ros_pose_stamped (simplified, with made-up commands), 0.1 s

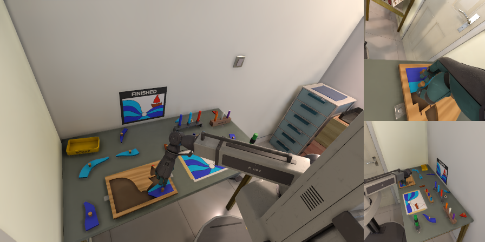R 289 494 40, 4 6 -100, -87 50 -1, 25, tips 15 30 122, 24 71 124, 6 68 123, -8 31 73, -18 31 65. Base. Camera -215 612 851, 75 -22 -62, -18 -97 14
pose: {position: {x: 0.2893, y: 0.4944, z: 0.0403}, orientation: {x: -0.500, y: 0.865, z: 0.016, w: 0.034}}
gripper: {position: 0.0246}
thumb: {thumb_x: 0.0146, thumb_y: 0.0295, thumb_z: 0.1221}
index: {index_x: 0.0241, index_y: 0.0708, index_z: 0.1238}
middle: {middle_x: 0.0058, middle_y: 0.0675, middle_z: 0.1228}
ring: {ring_x: -0.0082, ring_y: 0.0305, ring_z: 0.0729}
little: {little_x: -0.0179, little_y: 0.0309, little_z: 0.0647}
base: {forward: 0.0000, left: 0.0000, turn_left: 0.000}

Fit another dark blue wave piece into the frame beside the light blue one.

pose: {position: {x: 0.2903, y: 0.4953, z: 0.0563}, orientation: {x: -0.498, y: 0.866, z: 0.017, w: 0.033}}
gripper: {position: 0.0315}
thumb: {thumb_x: 0.0151, thumb_y: 0.0251, thumb_z: 0.1220}
index: {index_x: 0.0240, index_y: 0.0713, index_z: 0.1232}
middle: {middle_x: 0.0063, middle_y: 0.0709, middle_z: 0.1228}
ring: {ring_x: -0.0088, ring_y: 0.0302, ring_z: 0.0757}
little: {little_x: -0.0179, little_y: 0.0320, little_z: 0.0667}
base: {forward: 0.0001, left: 0.0000, turn_left: 0.000}
